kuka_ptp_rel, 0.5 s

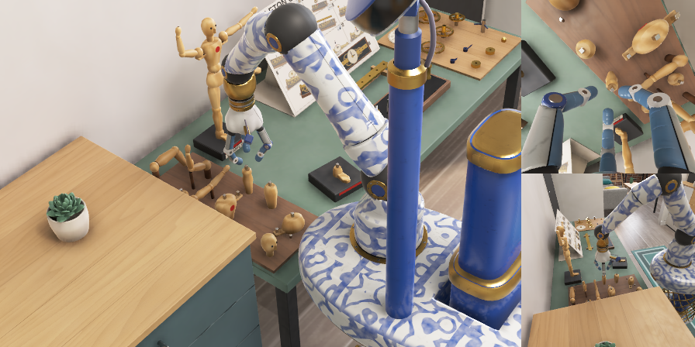R joints -8 32 -22 108 17 43 -40, 515 -66 870, -1 0 -100, 95 31 0, 36, tips 0 -26 146, 23 13 146, -23 13 146. Torso joints 511. Base. Camera -543 1024 2121, 52 -55 -65, -77 -63 -8

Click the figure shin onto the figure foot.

PTP_REL {A1 0.48, A2 1.42, A3 0.96, A4 -0.33, A5 0.54, A6 -1.21, A7 -0.74}
GRIP(36.4)
